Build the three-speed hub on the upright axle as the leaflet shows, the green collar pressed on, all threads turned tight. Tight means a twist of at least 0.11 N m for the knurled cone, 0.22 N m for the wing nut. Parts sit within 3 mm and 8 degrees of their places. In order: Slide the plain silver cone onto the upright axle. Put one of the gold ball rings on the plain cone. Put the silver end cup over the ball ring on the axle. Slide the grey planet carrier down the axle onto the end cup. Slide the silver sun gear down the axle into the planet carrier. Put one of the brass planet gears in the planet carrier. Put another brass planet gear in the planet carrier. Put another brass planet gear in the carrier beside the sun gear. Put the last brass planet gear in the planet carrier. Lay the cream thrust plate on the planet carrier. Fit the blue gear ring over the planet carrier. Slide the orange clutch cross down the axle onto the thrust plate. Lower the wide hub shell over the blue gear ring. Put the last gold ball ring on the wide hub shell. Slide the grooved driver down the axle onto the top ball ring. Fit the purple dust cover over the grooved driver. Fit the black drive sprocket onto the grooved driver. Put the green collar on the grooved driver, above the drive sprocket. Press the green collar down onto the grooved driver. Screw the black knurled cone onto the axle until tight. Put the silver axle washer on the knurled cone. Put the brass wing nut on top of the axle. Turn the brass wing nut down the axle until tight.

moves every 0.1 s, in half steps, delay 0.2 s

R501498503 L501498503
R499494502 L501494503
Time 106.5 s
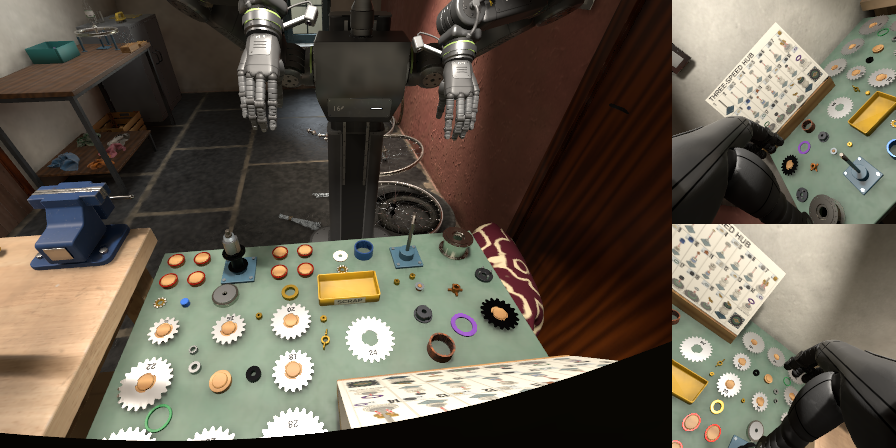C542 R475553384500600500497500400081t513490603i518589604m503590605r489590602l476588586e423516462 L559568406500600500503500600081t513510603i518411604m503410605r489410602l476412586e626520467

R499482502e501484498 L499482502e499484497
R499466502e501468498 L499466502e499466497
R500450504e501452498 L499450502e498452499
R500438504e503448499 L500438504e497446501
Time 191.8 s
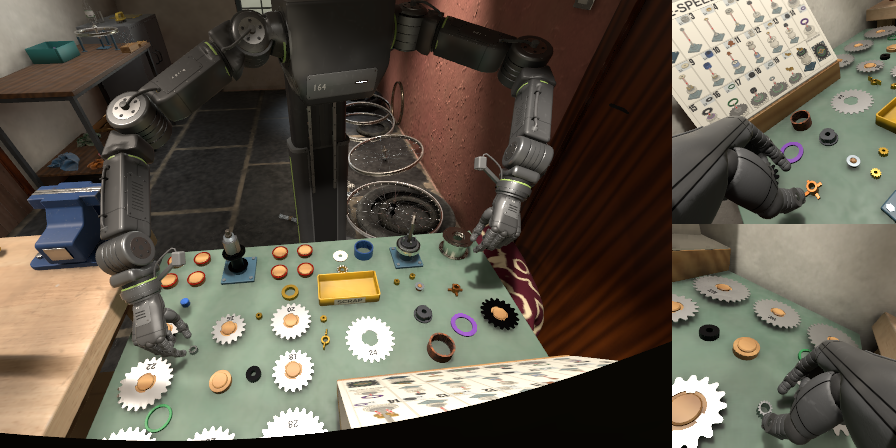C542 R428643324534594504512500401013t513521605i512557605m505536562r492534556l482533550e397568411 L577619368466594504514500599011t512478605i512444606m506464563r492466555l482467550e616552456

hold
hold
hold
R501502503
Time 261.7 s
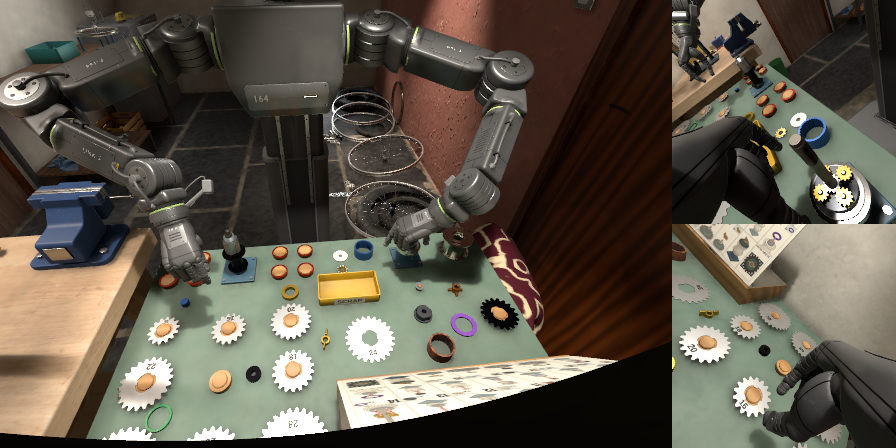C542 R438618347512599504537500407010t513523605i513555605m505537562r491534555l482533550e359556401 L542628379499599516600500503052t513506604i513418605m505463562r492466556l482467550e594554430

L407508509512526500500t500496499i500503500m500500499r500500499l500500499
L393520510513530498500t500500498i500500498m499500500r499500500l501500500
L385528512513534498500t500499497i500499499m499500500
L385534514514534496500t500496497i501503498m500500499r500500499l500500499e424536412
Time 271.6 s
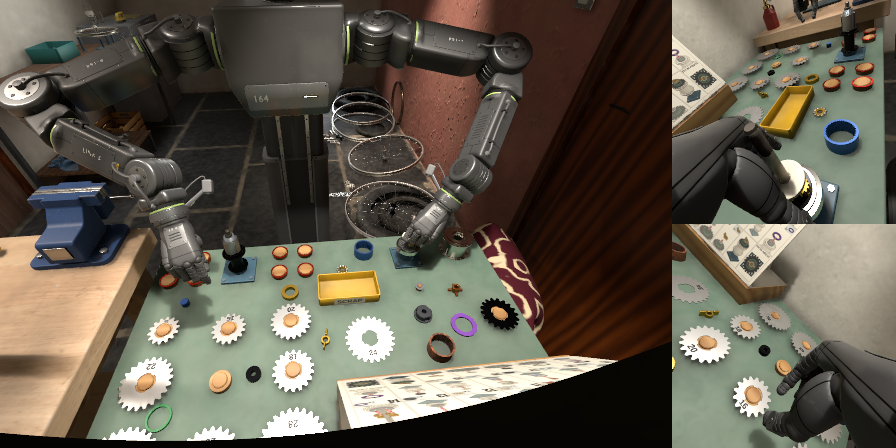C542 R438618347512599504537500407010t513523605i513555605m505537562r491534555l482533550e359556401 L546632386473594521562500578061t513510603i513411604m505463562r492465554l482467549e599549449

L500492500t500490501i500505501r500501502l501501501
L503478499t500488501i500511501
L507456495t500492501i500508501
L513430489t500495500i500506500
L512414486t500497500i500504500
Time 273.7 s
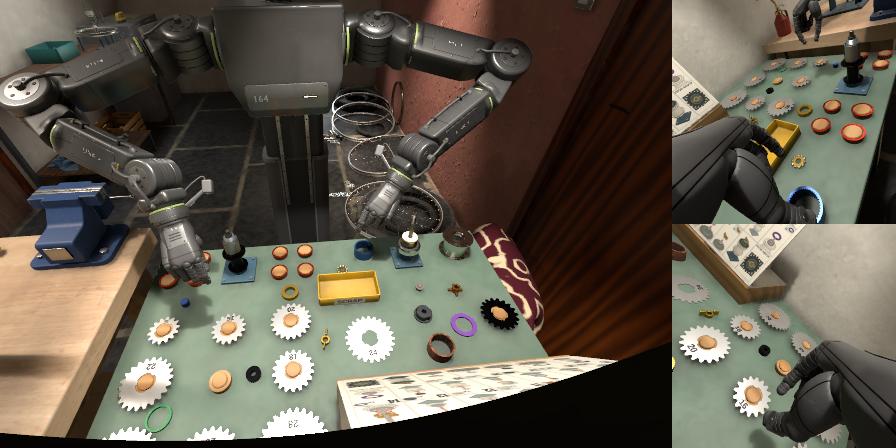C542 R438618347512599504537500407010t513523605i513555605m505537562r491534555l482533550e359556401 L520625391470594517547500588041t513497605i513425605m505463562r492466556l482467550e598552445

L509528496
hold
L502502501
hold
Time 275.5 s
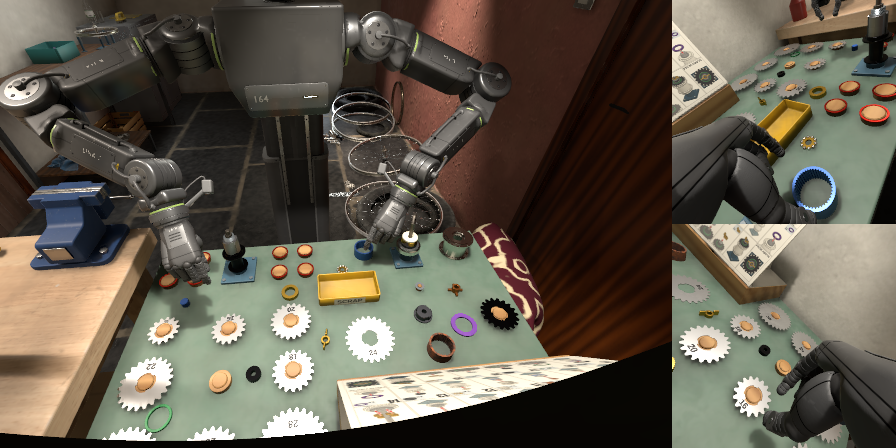C542 R438618347512599504537500407010t513523605i513555605m505537562r491534555l482533550e359556401 L523634389469594514541500591041t513497605i513425605m505463562r492466556l482467550e595568455

Le463566548
Le452574551
Le439584553
Le443572543
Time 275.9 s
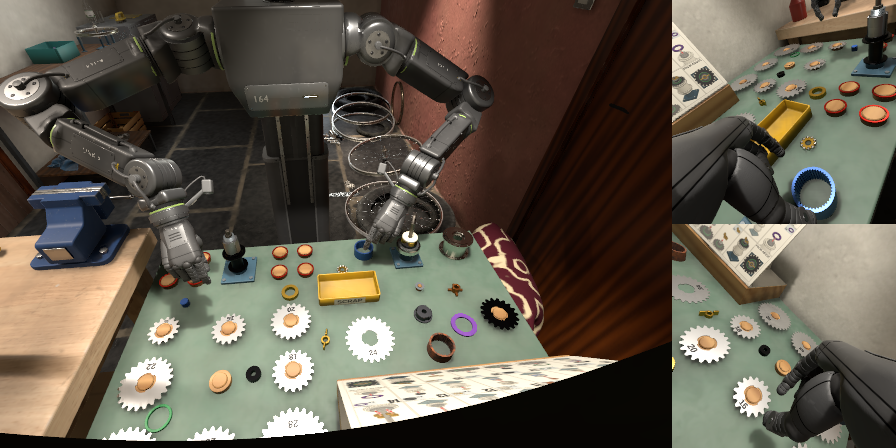C542 R438618347512599504537500407010t513523605i513555605m505537562r491534555l482533550e359556401 L523634389468594514541500591041t513497605i513425605m505463562r492466556l482467550e591575461

hold
hold
hold
hold
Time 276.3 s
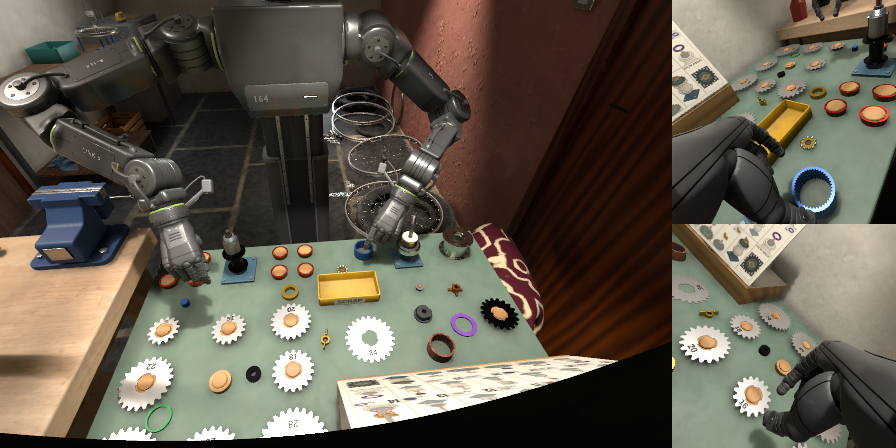C542 R438618347512599504537500407010t513523605i513555605m505537562r491534555l482533550e359556401 L524634389468594514540500591041t513497605i513425605m505463562r492466556l482467550e582587469

hold
L494516503
L489536507
L486546508
L486546508
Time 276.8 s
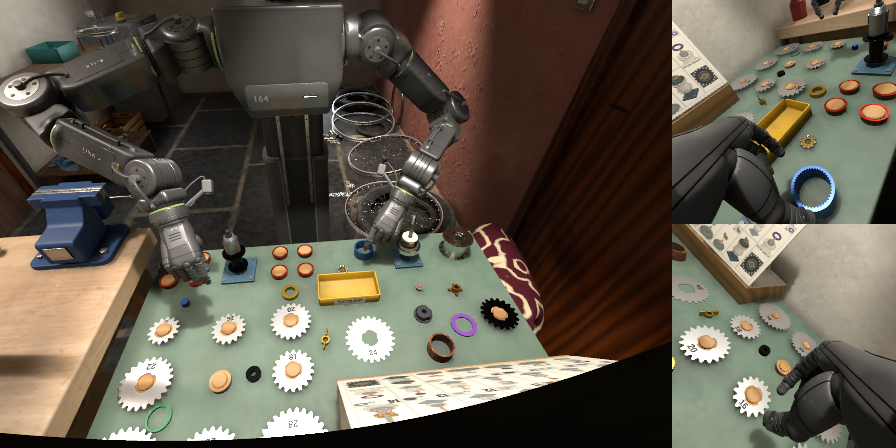C542 R438618347512599504537500407010t513523605i513555605m505537562r491534555l482533550e359556401 L523636389469594514540500591041t513497605i513425605m505463562r492466556l482467550e582588469

L487538506500498500500
L489532507
L493518505
hold
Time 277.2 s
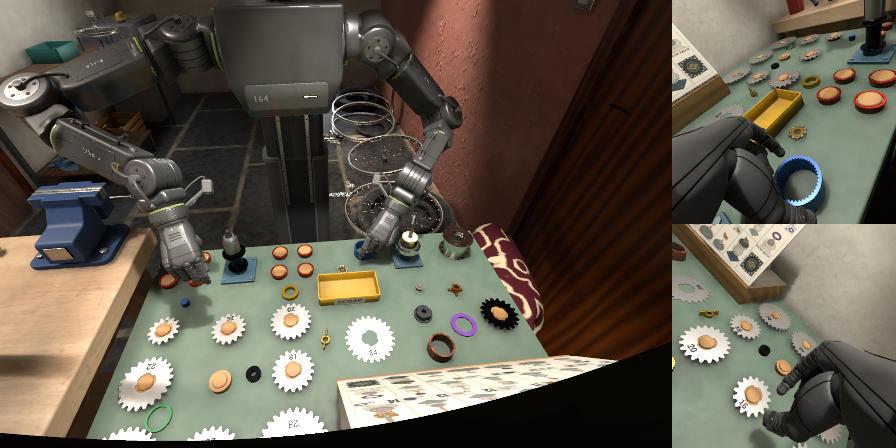C542 R438618347512599504537500407010t513523605i513555605m505537562r491534555l482533550e359556401 L521643390468594514540500592041t513497605i513425605m505463562r492466556l482467550e579591470

hold
Lt500498500i500504500
Lt500495500i500506500
Li500506500
Lt500496500i500506500
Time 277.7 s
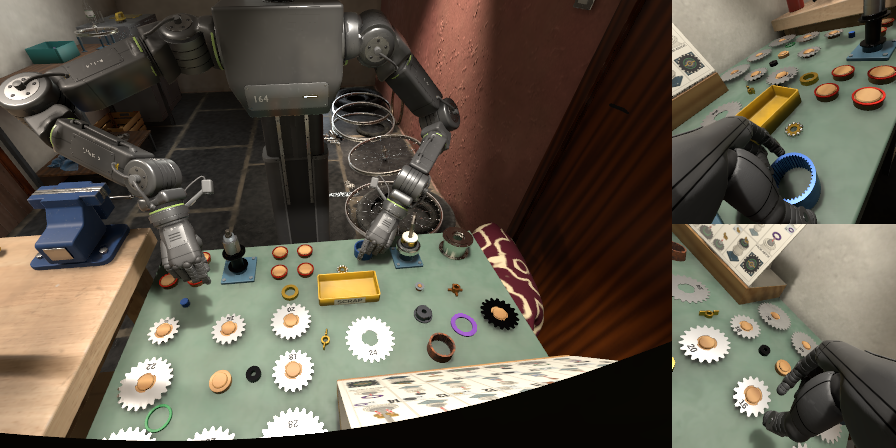C542 R438618347512599504537500407010t513523605i513555605m505537562r491534555l482533550e359556401 L520645390468594513540500592040t513497605i513426605m505463562r492466556l482467550e578592471

Lt500497500i500505500
Lt500497500i500505500
Lt500499500i500503500
Lt500493500i501508500m500500498r500500498l500500499
Lt500486499i501513498m500500497l500500498
Lt501484499i502515498r500500497
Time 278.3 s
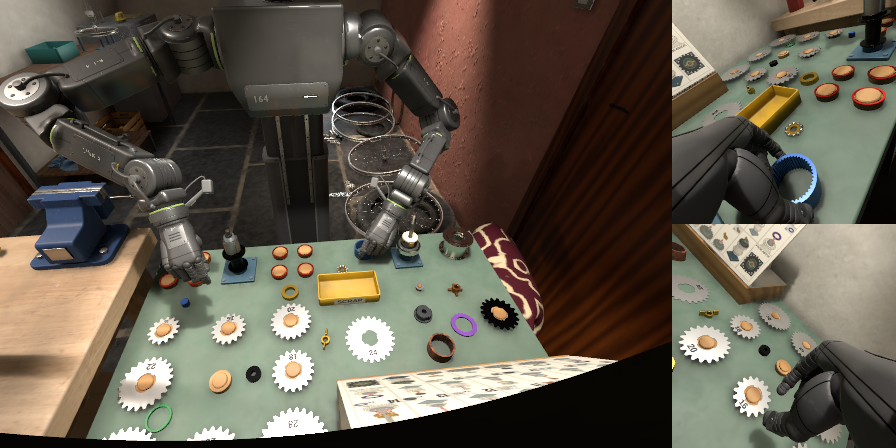C542 R438618347512599504537500407010t513523605i513555605m505537562r491534555l482533550e359556401 L520645390468594513540500592032t513492605i512433605m505463562r492466556l482467550e578592471

Lt501483498i502516497m500500497l501500498
Lr500500498l501500498
Lm500500497r500500498
Li501516497r500500498l500500498
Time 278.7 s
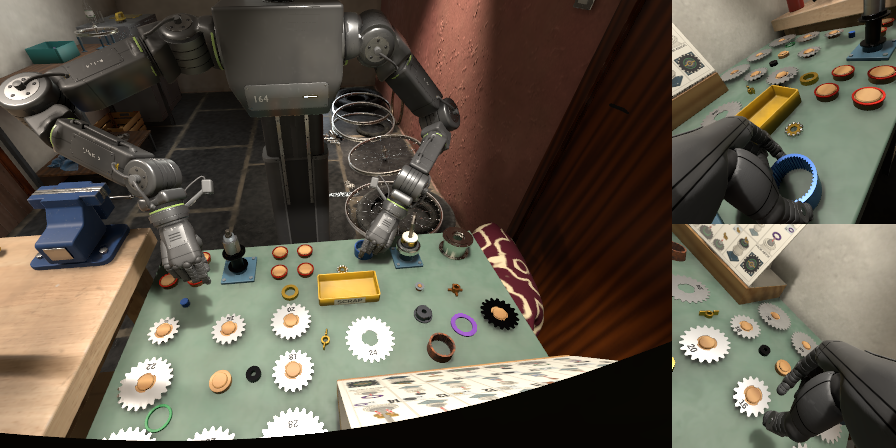C542 R438618347512599504537500407010t513523605i513555605m505537562r491534555l482533550e359556401 L520645390468594514540500592030t513491605i513434605m505463559r492466553l482467548e578592471

hold
Lm500500498r500500498l500500498
hold
L499496502
L499488502m500500498r500499498l500499499
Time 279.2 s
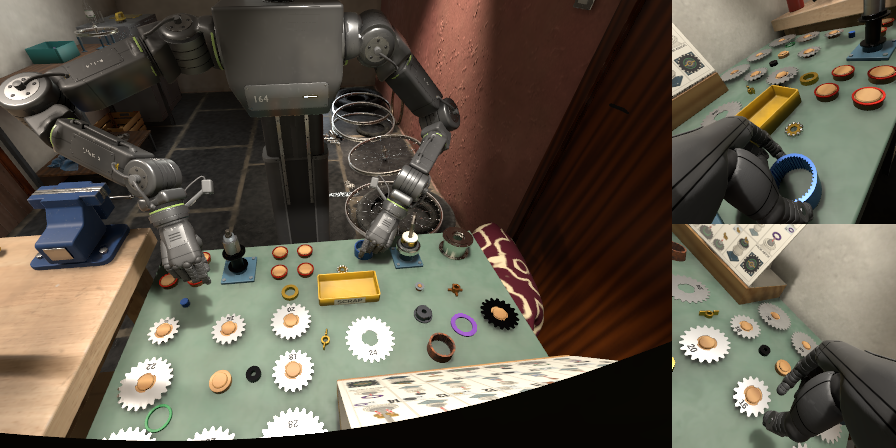C542 R438618347512599504537500407010t513523605i513555605m505537562r491534555l482533550e359556401 L520645390468594513540500592030t513491605i513434605m505463555r492467550l482467545e578592471

L501474503
L502460501
L502438501
L504412500m500499499r499499499l500499499
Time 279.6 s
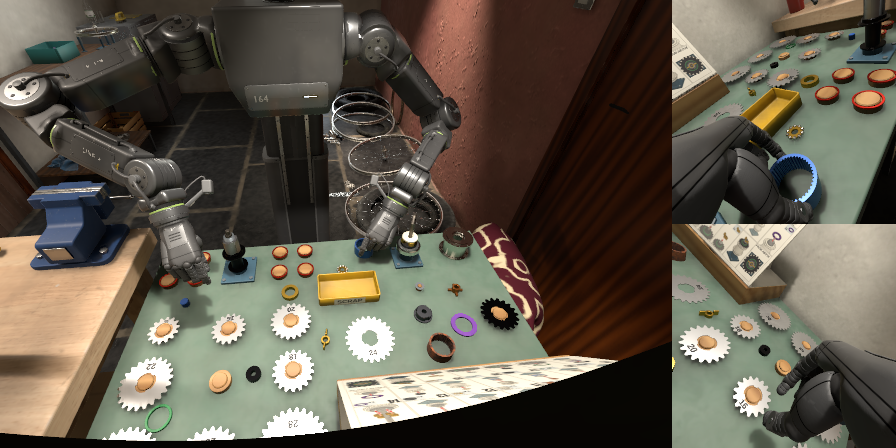C542 R438618347512599504537500407010t513523605i513555605m505537562r491534555l482533550e359556401 L520641390469594513540500592030t513491605i513434605m505463553r492466548l482466544e579591471

L514390499e535462488
L530382496
L548384493
L566390490
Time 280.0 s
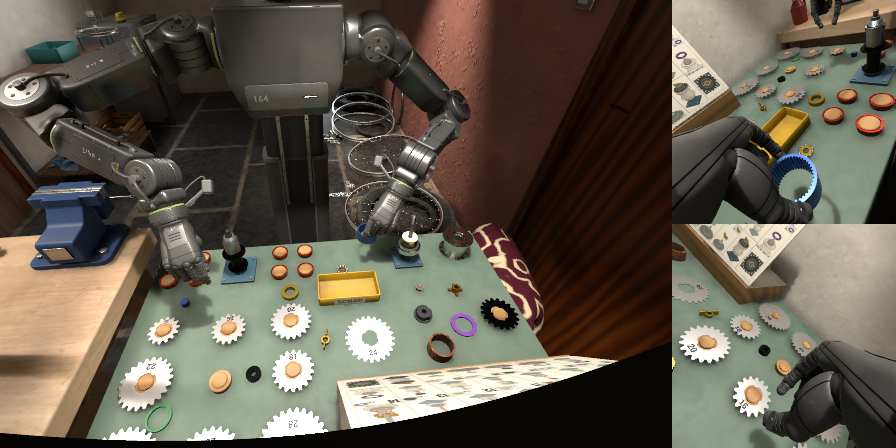C542 R438618347512599504537500407010t513523605i513555605m505537562r491534555l482533550e359556401 L523625390469594513539500592030t513491605i513434605m505462552r491465547l482465543e585585469

L579400488e547414499
L588410488e535424507
L582430490
L571454493
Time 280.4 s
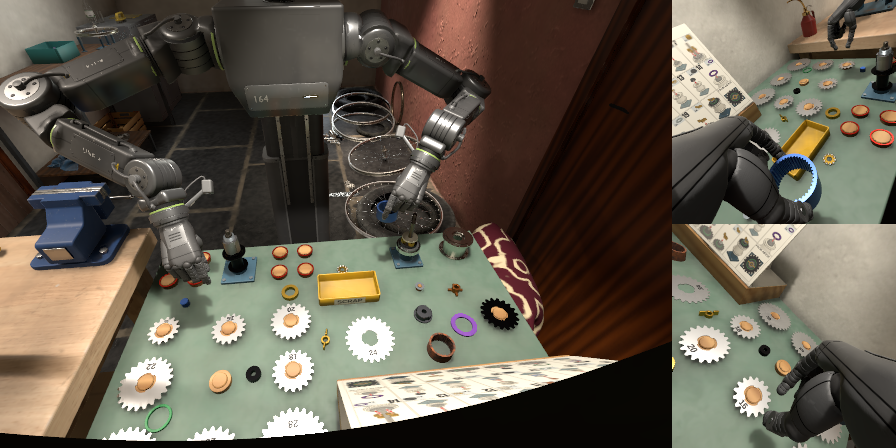C542 R438618347512599504537500407010t513523605i513555605m505537562r491534555l482533550e359556401 L536607387469594513540500592030t513491605i513434605m505462552r491465547l482465543e593570469

L553486496
L536518498
L521542500
L511558502
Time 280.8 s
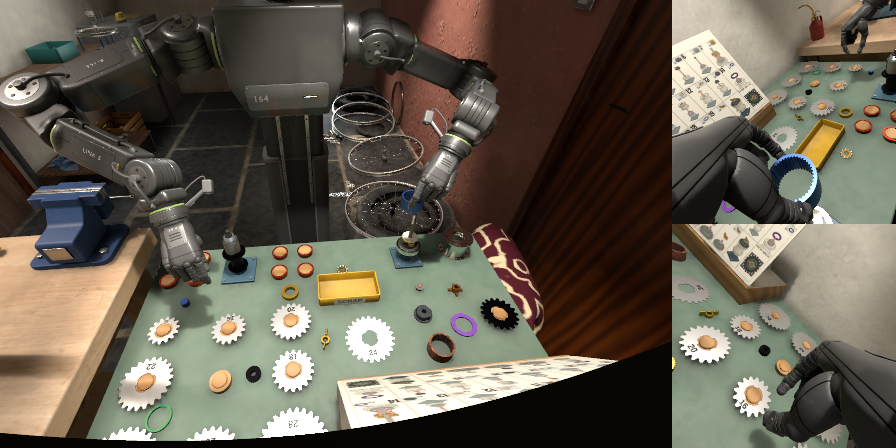C542 R438618347512599504537500407010t513523605i513555605m505537562r491534555l482533550e359556401 L546602386468594513540500592030t513491605i513434605m505462552r491465547l482465543e594568471

L503566502
L499570502
L499568502
L499566502
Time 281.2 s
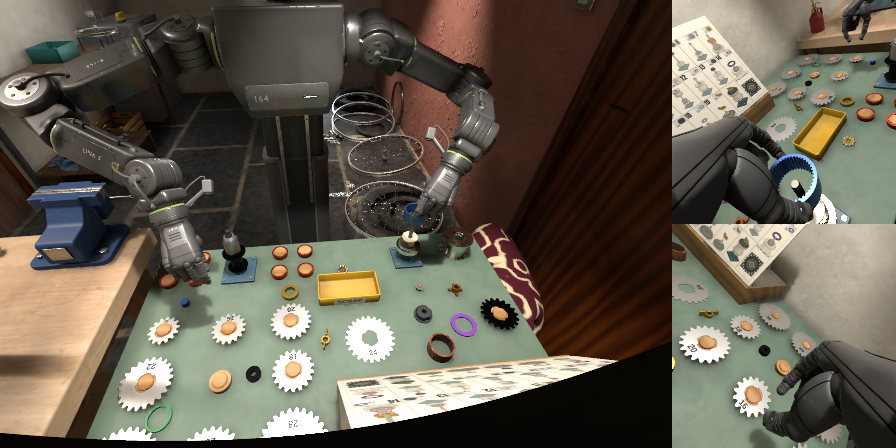C542 R438618347512599504537500407010t513523605i513555605m505537562r491534555l482533550e359556401 L547614386468594514540500592030t513491605i513434605m505462552r491465547l482465543e592572472

L499552502
L498530503
hold
hold
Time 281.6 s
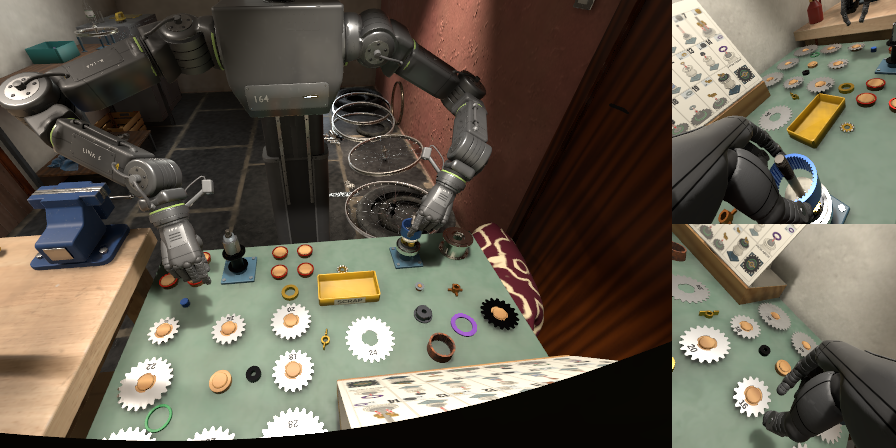C542 R438618347512599504537500407010t513523605i513555605m505537562r491534555l482533550e359556401 L547623386468594514540500592030t513491605i513434605m505462552r491465547l482465543e590575472

hold
L501498503
L501500503
L501502503
L501504503
L499508502
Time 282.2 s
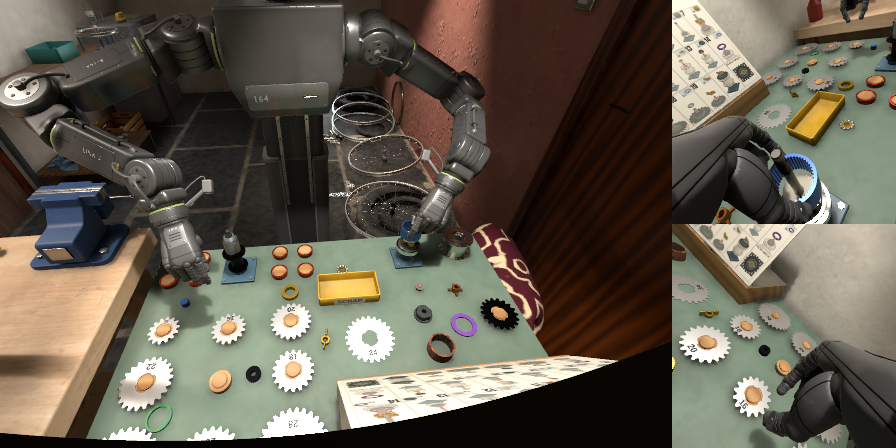C542 R438618347512599504537500407010t513523605i513555605m505537562r491534555l482533550e359556401 L547624386468594513540500592030t513491605i513434605m505462552r491465547l482465543e590576472

L499510502
L499514502t502484498r500499500
L499516502
L499520502
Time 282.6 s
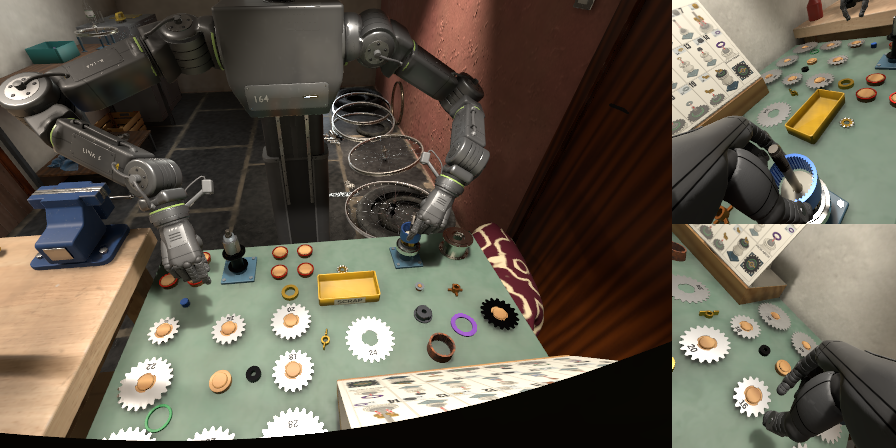C542 R438618347512599504537500407010t513523605i513555605m505537562r491534555l482533550e359556401 L547626386468594513540500592030t513491605i513434605m505462552r491465547l482465543e589577472

L501522503
L501522503
L499518502
L499512502
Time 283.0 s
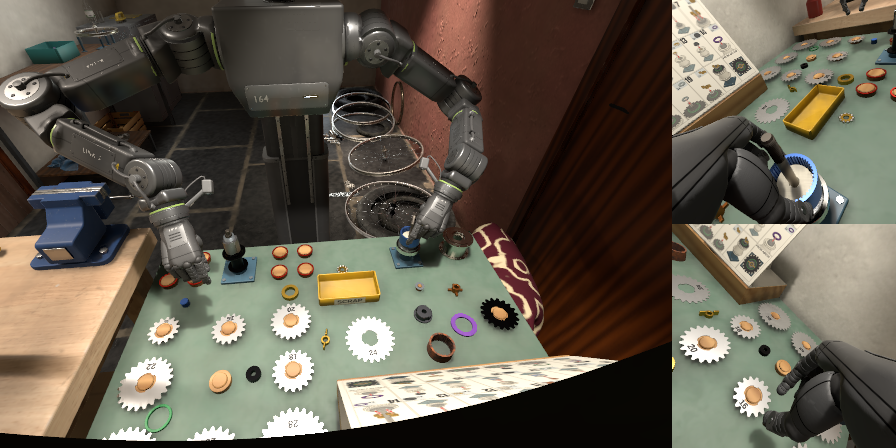C542 R438618347512599504537500407010t513523605i513555605m505537562r491534555l482533550e359556401 L547630386468594513540500592030t514491605i513434605m505462552r491464547l482465543e588579472

L499504502
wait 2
Lt500492499i500508499
Lt500500499i500501500
Lt500501500i500499500
Lt500501500i500498500
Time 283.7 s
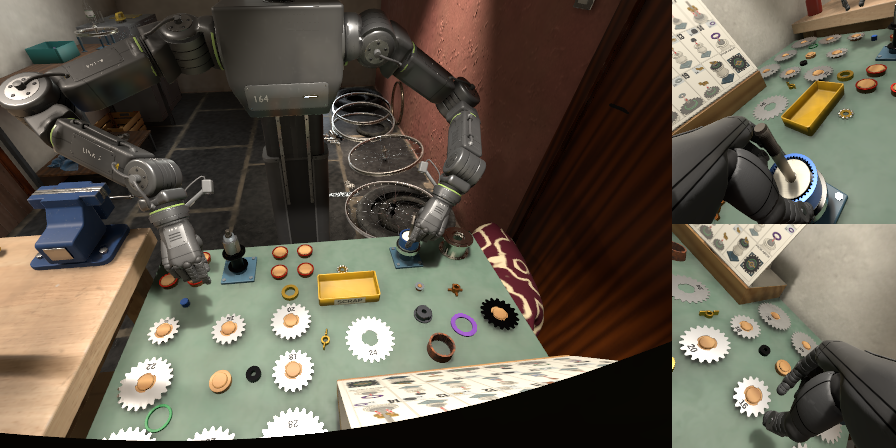C542 R438618347512599504537500407010t513523605i513555605m505537562r491534555l482533550e359556401 L547631386468594513540500592031t514492605i512434605m505462552r491464547l482465543e588580472

Lt500501501i500498500
Lt500502500i500497500
Lt500505500i500493500m500501504r500500501l500501502
Lt499503500m500502506r500502505l501502503
Lt499501500m500502506r500501504l500502505
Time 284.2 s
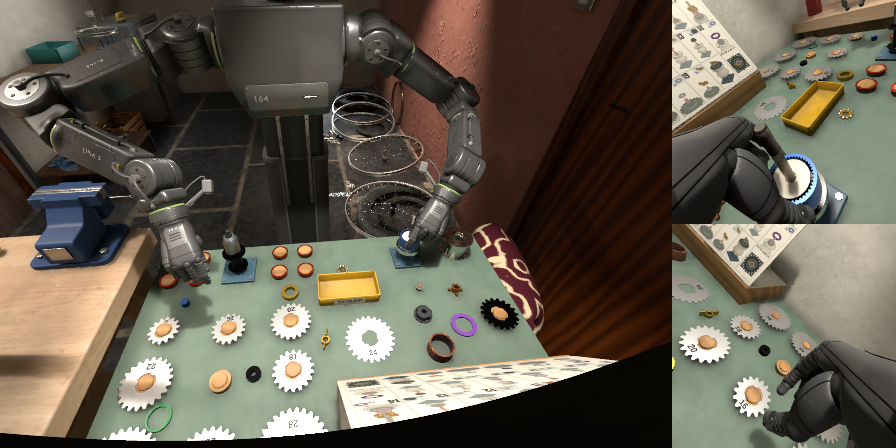C542 R438618347512599504537500407010t513523605i513555605m505537562r491534555l482533550e359556401 L547631386468594513540500592036t513495605i512430605m505462552r491464547l482465543e588580472

Lm500500505l500501502
L502492501m500499504r500500502l500500501
L503480499m500499503l501500501
L504460500r500500502
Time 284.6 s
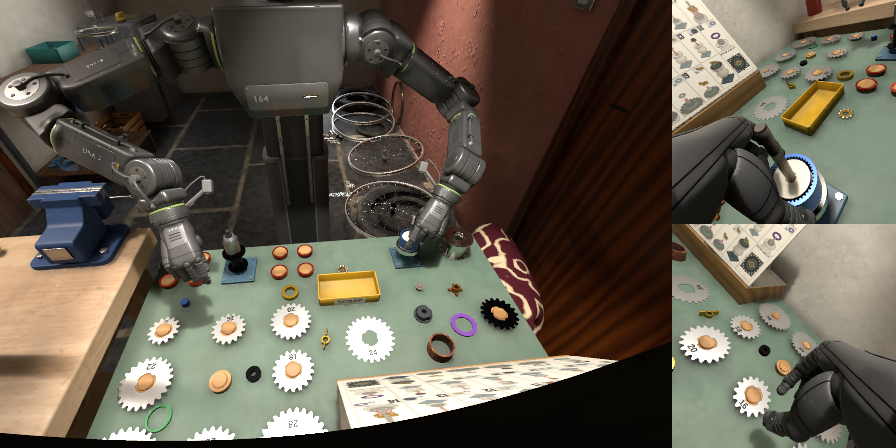C542 R438618347512599504537500407010t513523605i513555605m505537562r491534555l482533550e359556401 L547631386468594513540500592039t512497605i512425605m505464560r492465551l482467547e588580472

L507436500r500500502l500500501
L504410500l500500501
L500388500r500500502l500500501
L495376504l500500501
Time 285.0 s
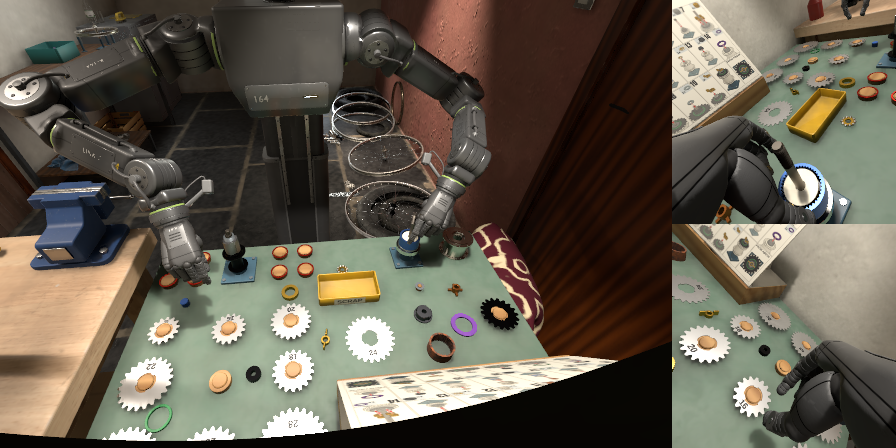C542 R438618347512599504537500407010t513523605i513555605m505537562r491534555l482533550e359556401 L549621385469594513540500592040t512497605i512425605m505463562r492466554l482467548e591574472

L493372505l500500501
L493384505
L494404503r500501500
L495432504
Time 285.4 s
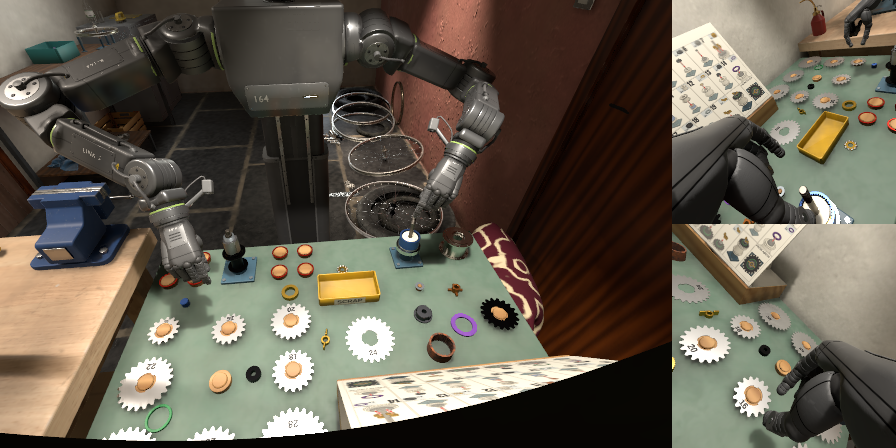C542 R438618347512599504537500407010t513523605i513555605m505537562r491534555l482533550e359556401 L548603385469594513540500592040t512497605i512425605m505463562r492466555l482467549e594568472

L498462503
hold
hold
hold
